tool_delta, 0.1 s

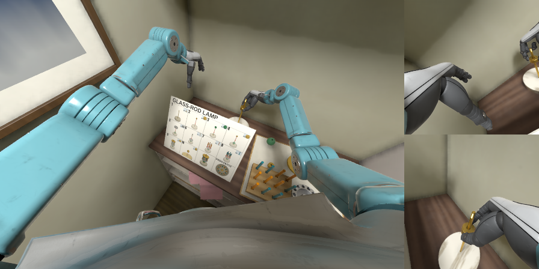R 224 508 535, -46 89 -1, -3 0 100, 12, tips 15 27 125, 15 64 125, 7 45 63. L -29 346 557, 10 99 12, -47 15 -87, 96, tips 15 12 123, 21 -106 124, 4 -106 125. Base. Camera 701, 0 82 57, 100 0 0

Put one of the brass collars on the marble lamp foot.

R481500536500500500488t501513497i502488496m500500500 L500500500
